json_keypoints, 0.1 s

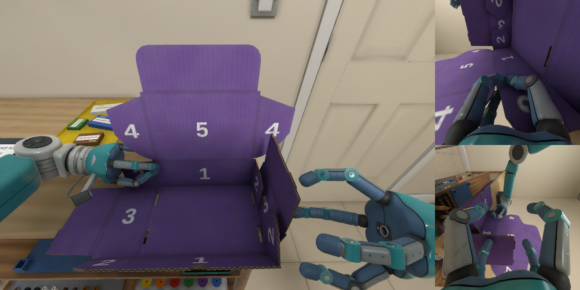R 259 -107 147, 13 99 -8, 71 -4 70, 84, tips 0 -49 123, 49 0 123, 0 49 123, -49 0 123. L 429 135 61, 6 -98 -20, -72 9 -69, 2, tips 0 8 121, 8 0 122, 0 -7 122, -6 0 122. Base. Head 0 40. Camera 160 0 350, 76 0 -64, 0 -100 0
{"right": {"points": [242.6, -225.6, 156.6, 221.8, -104.9, 110.9, 295.6, -109.1, 183.7], "thumb": [0.0, -48.5, 123.3], "index": [48.6, 0.0, 122.9], "middle": [0.0, 48.6, 122.9], "ring": [-48.5, 0.0, 123.3]}, "left": {"points": [421.9, 252.4, 84.5, 421.6, 135.9, 53.6, 437.3, 133.9, 68.7], "thumb": [0.0, 7.9, 121.3], "index": [7.7, 0.0, 121.6], "middle": [0.0, -7.4, 122.2], "ring": [-5.6, 0.0, 122.4]}, "base": [0.0, 0.0, 0.000], "head": [0.001, 0.701]}

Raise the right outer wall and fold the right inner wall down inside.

{"right": {"points": [243.9, -218.3, 140.5, 221.7, -97.7, 95.0, 295.8, -101.4, 168.0], "index": [49.0, 0.0, 122.9], "middle": [0.0, 49.0, 122.9], "ring": [-47.4, 0.0, 123.4]}, "left": {"points": [418.3, 252.8, 79.1, 419.2, 137.1, 45.7, 433.3, 134.9, 59.7], "thumb": [0.0, -15.6, 101.8], "index": [-26.0, 0.0, 89.7], "middle": [0.0, 27.9, 89.0], "ring": [29.7, 0.0, 87.2]}}
